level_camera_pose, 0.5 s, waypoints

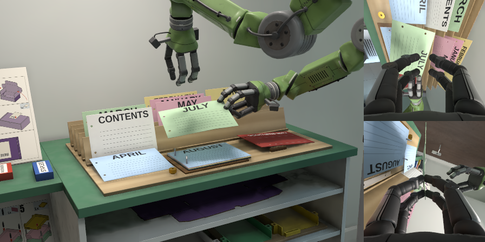R 118 288 1264, -89 14 -43, 3 -93 -36, 0, tips 18 -5 145, 18 5 146, -18 6 145, -18 -4 146. L -6 190 1202, -2 94 35, -46 -32 83, 18, tips 18 17 147, 18 -17 147, -18 -17 147, -18 17 147. Base. Camera 1257, -1 25 97, 100 3 0
R530572566411514457503407464000t500500500i500500500m500500500r500500500 L498548551498594535454468583018t500500500i500500500m500500500r500500500 B500500500

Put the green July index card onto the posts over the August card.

R539584560411514457489401491000t500530479i500458464m500459466r500542464 L499548551498594535454468583018
